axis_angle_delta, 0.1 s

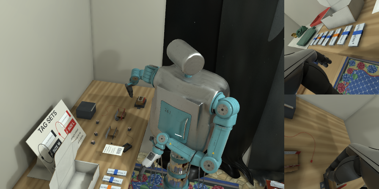R -128 -559 142, -6 19 -98, -29 -94 -17, 0, tips 15 41 125, 17 52 126, 6 44 73. L 281 -33 39, 0 0 -100, -100 0 0, 96, tips 15 12 123, 21 -106 124, 4 -106 125. Base. Camera 1189 688 1254, -65 -56 -52, -67 74 4

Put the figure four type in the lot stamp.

right position: 0.1 0.0 0.0; rotation: 0.28 0.56 -0.78 0.2; gripper: 0.0; thumb: 0.1 0.5 -0.2; index: 0.1 -0.4 -0.2; middle: 0.0 0.0 -0.3
left position: 0.0 0.0 0.0
base: 0.0 0.0 0.0
